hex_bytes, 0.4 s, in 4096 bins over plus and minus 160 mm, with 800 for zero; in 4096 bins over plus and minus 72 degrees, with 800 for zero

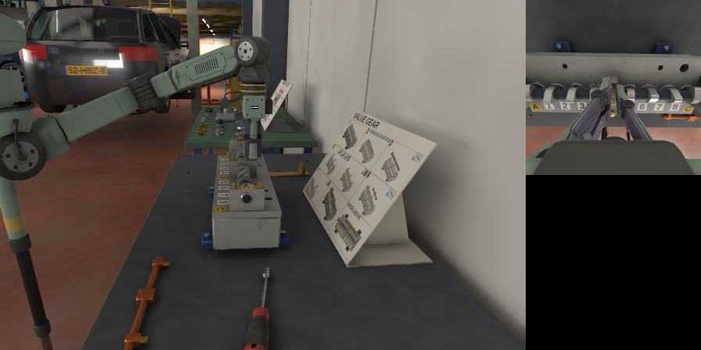R -21 239 869, 0 100 0, 10 0 -99, 6. Base. Camera 418, 1 33 94, 100 -2 0

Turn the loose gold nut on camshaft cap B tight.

8008008008017FD804DD1800800800
